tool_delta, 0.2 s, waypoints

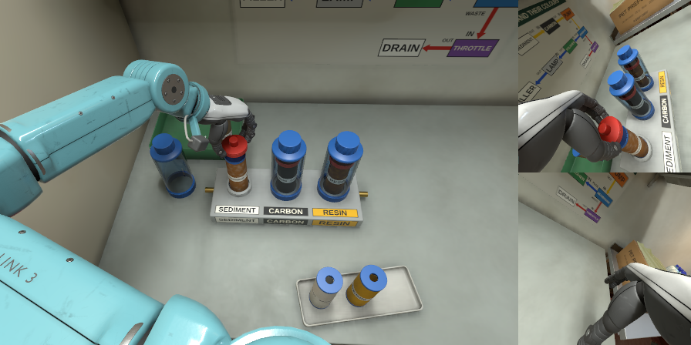R 513 413 138, 0 100 0, 53 0 85, 96, tips 15 -12 123, 21 106 124, 4 106 125. L -62 472 404, 0 100 0, -73 0 -68, 46, tips 15 -18 124, 22 -78 125, 4 -79 125. Base. Camera 671, -2 82 58, 100 2 0

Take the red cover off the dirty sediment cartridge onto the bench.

L500500498500500500486t502475494i499519496m500509498 B500500500
